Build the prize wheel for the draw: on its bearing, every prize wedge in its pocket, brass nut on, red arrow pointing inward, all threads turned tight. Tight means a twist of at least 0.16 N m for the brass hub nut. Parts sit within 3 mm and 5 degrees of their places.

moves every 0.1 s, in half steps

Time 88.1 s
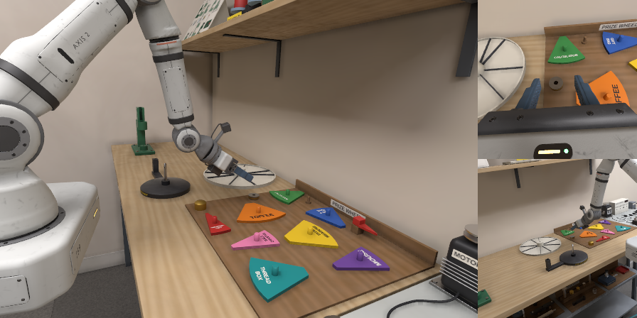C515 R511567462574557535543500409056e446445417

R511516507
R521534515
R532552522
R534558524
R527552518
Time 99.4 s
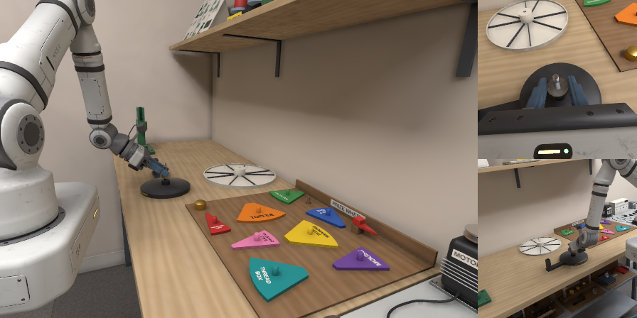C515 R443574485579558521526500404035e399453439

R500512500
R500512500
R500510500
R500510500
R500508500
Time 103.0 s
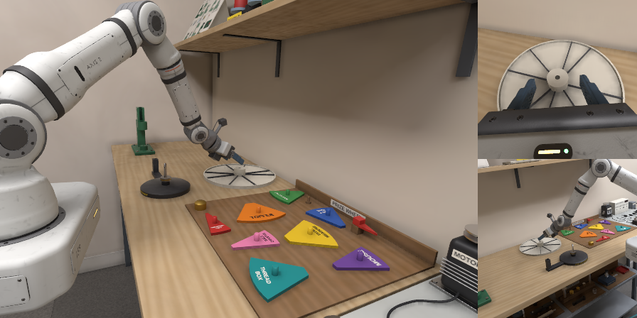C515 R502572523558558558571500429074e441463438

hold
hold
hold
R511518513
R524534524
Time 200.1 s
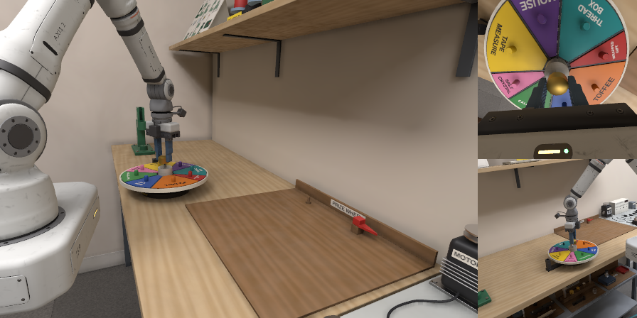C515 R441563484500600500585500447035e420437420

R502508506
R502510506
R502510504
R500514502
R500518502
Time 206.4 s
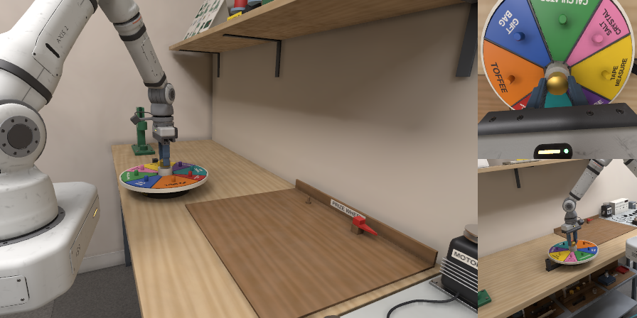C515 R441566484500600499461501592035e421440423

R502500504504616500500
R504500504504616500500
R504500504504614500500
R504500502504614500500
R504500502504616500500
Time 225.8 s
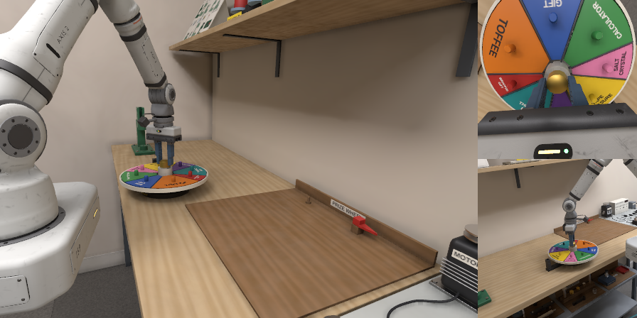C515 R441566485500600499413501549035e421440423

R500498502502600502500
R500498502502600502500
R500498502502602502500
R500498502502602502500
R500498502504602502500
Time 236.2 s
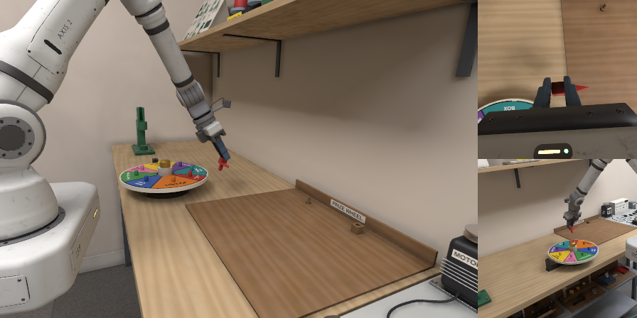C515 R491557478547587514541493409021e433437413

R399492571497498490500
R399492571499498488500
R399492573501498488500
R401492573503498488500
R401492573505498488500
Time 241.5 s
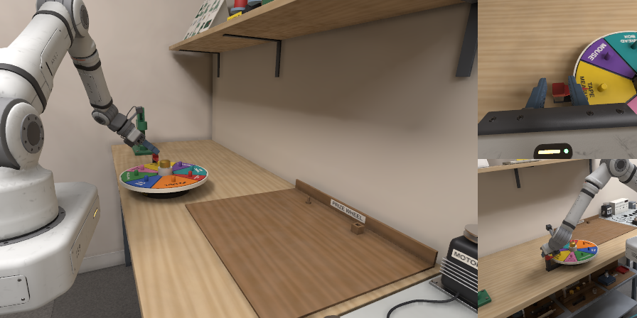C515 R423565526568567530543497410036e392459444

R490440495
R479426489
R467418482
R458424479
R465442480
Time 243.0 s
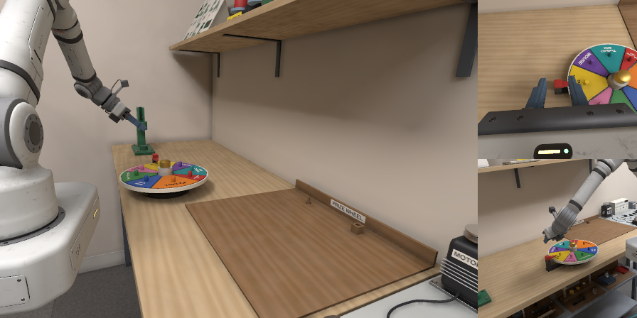C515 R413543521568567530543497410036e388445431

done
